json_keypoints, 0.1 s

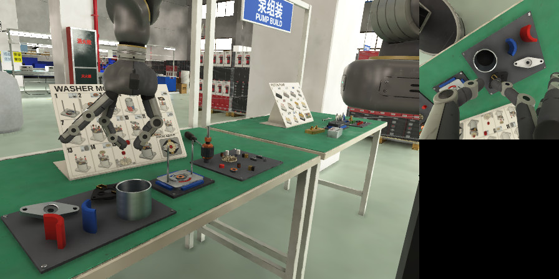R 587 189 163, 4 3 -100, 78 63 5, 12, tips 0 -22 175, 30 124 158, 0 14 176, -30 123 158. Base. Camera 184 688 328, 37 -90 -24, -92 -39 5
{"arm": {"points": [581.8, 185.1, 282.5, 574.2, 178.7, 161.8, 599.4, 199.1, 163.5], "thumb": [0.0, -21.9, 174.5], "index": [30.3, 123.6, 158.0], "middle": [0.0, 13.9, 175.9], "ring": [-30.3, 123.2, 158.4]}, "base": [0.0, 0.0, 0.000]}

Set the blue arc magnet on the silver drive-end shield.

{"arm": {"points": [584.9, 206.7, 282.5, 575.1, 197.5, 161.4, 605.9, 225.7, 164.0], "thumb": [0.0, -24.0, 176.1], "index": [30.3, 125.0, 156.9], "middle": [0.0, 21.4, 178.3], "ring": [-30.3, 124.4, 156.5]}}
